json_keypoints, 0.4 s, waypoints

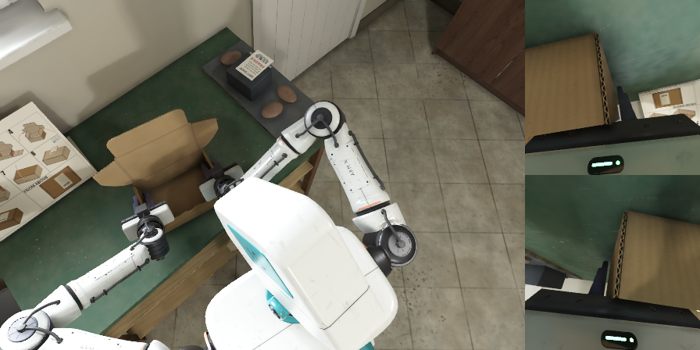R 540 -21 26, 77 -1 -64, -1 100 -3, 22. L 545 208 29, 79 0 -62, 3 100 4, 22. Base. Camera 52 79 1052, 33 -21 -92, -51 -86 1
{"right": {"points": [448.1, -19.3, 102.6, 540.5, -41.8, 26.6, 540.3, -0.1, 25.4]}, "left": {"points": [450.3, 208.3, 103.2, 545.4, 229.3, 30.0, 544.0, 186.9, 28.3]}, "base": [0.0, 0.0, 0.000]}

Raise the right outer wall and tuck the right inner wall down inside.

{"right": {"points": [445.4, -20.0, 95.6, 539.3, -43.5, 21.7, 539.7, -1.7, 20.8]}, "left": {"points": [448.1, 208.8, 96.8, 542.9, 230.5, 23.5, 542.5, 188.1, 22.6]}, "base": [0.2, -0.1, 0.000]}
